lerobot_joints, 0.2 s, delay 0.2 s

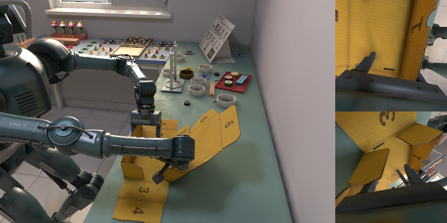R joints 82 0 -64 10 103 -104 -71, 576 -58 822, -38 57 -73, -90 -5 43, 70. L joints 74 36 -79 97 -96 79 -31, 477 87 776, 3 -27 -96, -100 1 -3, 83. Torso joints 255. Base. Camera 721 -722 1415, -16 84 -51, 98 19 0
{"right_j1.pos": 82.3, "right_j2.pos": -0.4, "right_j3.pos": -63.8, "right_j4.pos": 10.0, "right_j5.pos": 103.2, "right_j6.pos": -104.0, "right_j7.pos": -71.3, "right_grip.pos": 64, "left_j1.pos": 74.4, "left_j2.pos": 35.6, "left_j3.pos": -79.1, "left_j4.pos": 96.9, "left_j5.pos": -95.5, "left_j6.pos": 78.6, "left_j7.pos": -31.4, "left_grip.pos": 76, "t1.pos": 254.9, "forward.pos": 0.0, "left.pos": 0.0, "turn_left.pos": 0.0}

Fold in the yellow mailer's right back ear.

{"right_j1.pos": 78.3, "right_j2.pos": 8.6, "right_j3.pos": -67.6, "right_j4.pos": 31.1, "right_j5.pos": 107.7, "right_j6.pos": -98.7, "right_j7.pos": -62.9, "right_grip.pos": 64, "left_j1.pos": 73.0, "left_j2.pos": 34.9, "left_j3.pos": -79.6, "left_j4.pos": 95.6, "left_j5.pos": -94.3, "left_j6.pos": 78.5, "left_j7.pos": -31.3, "left_grip.pos": 76, "t1.pos": 249.8, "forward.pos": 0.0, "left.pos": 0.0, "turn_left.pos": 0.0}
